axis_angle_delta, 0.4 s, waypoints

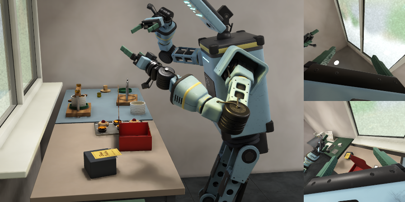R 429 -144 549, 64 69 -34, 70 -71 -11, 110. L 472 247 489, 62 -67 40, 60 74 32, 110. Base. Camera 453 1843 703, -4 -97 -26, -100 4 0

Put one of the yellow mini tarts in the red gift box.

right position: 0.0 0.0 0.0
left position: -3.9 -4.9 -3.0; rotation: 0.70 -0.72 -0.03 42.7
